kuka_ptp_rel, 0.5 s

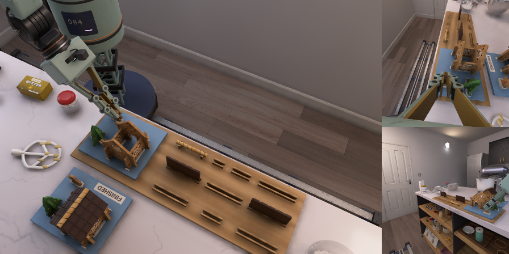R joints -3 43 139 -52 -38 -4, 636 199 76, 31 51 -80, 86 -52 1, 7. Torso joints 258. Base. Camera 1246 427 892, -55 2 -84, 4 100 0

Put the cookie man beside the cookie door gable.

PTP_REL {A1 2.72, A2 2.69, A3 1.39, A4 0.07, A5 -7.04, A6 -4.50}
GRIP(7.9)
